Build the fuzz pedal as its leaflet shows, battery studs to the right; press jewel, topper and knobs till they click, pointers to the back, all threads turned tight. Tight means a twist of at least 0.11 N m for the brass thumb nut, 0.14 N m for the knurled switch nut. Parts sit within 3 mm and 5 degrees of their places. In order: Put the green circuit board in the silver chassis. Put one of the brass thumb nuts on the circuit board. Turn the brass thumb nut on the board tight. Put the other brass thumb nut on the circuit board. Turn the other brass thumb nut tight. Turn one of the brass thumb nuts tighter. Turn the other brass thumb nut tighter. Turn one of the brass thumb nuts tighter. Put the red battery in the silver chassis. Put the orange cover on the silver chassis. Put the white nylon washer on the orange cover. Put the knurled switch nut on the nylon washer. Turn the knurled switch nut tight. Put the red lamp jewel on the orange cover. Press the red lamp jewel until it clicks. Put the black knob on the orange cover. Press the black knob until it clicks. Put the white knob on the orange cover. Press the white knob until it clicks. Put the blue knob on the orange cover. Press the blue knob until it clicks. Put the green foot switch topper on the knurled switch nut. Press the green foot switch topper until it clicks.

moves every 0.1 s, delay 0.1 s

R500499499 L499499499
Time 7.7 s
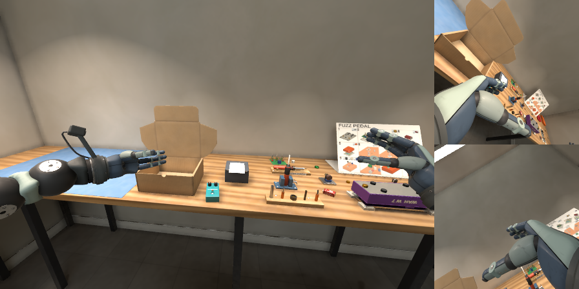C518 R581528334428484568567458561081t513490603i518589604m503590605r489590602e624587234 L459540352597483516508460409080t513510603i518411604m503411605r489410602e384553257 E498518

E490504
L500500499 E465514
E432527
E402539
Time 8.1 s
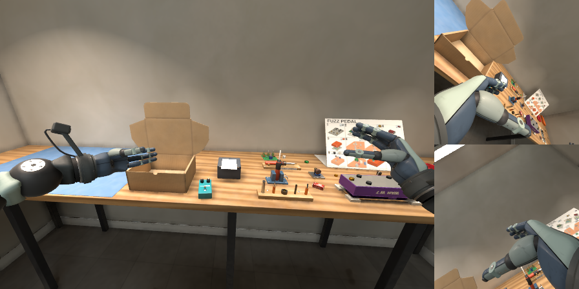C520 R567527344420484558559458569081t513490603i518589604m503590605r489590602e622586250 L444539346594483528520459411080t513510603i518411604m503411605r489410602e381552242 E491521

E384545
E384545
E403538
E437525
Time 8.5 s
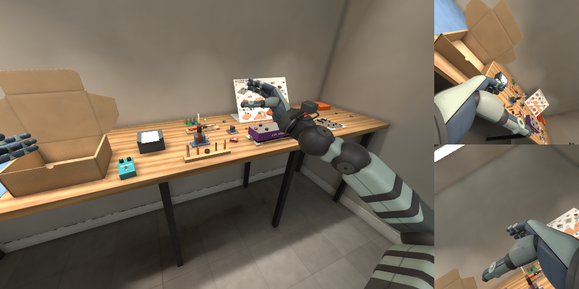C531 R505523363402484515520458588081t513490603i518589604m503590605r489590602e597581306 L395534309571483569559459430080t513510603i518411604m503411605r489410602e386548187 E464532

hold
hold
hold
hold
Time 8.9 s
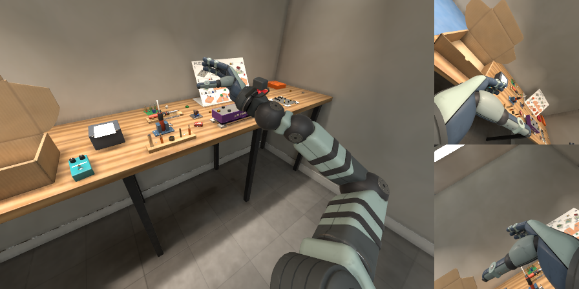C534 R489522364401484504510458590081t513490603i518589604m503590605r489590602e588580317 L386533297563483576566459437080t513510603i518411604m503411605r489410602e391547176 E457534

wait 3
R500497498 L500497498
R500493498e500494500 L500493498e500494501
R501489499e500488500 L501488499e500488501
R501485499e500484500 L501484499e499484501
